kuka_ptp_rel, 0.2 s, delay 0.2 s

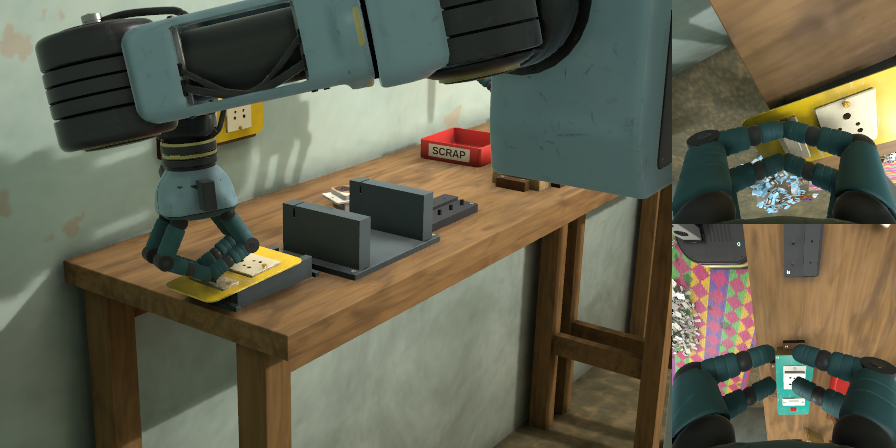R joints 104 91 -104 108 -90 89 -163, 394 -432 144, 0 0 -100, 100 0 0, 14, tips 19 -15 109, 19 15 109, -19 15 109, -19 -15 110. L joints 75 38 -92 96 -98 84 -55, 451 157 26, -11 0 -99, -40 -91 5, 0, tips 19 6 109, 19 -7 109, -19 -6 108, -19 5 108. Torso joints 673. Base. Camera -313 898 434, 59 -75 -31, -79 -62 0

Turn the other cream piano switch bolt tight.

R: GRIP(13.4)
L: GRIP(11.4)
L: SET_thumb({thumb_x 0.0, thumb_y 2.6, thumb_z 0.0})
L: SET_index({index_x 0.0, index_y -1.5, index_z 0.0})
L: SET_middle({middle_x 0.0, middle_y -2.9, middle_z 0.2})
L: SET_ring({ring_x 0.0, ring_y 2.9, ring_z 0.2})
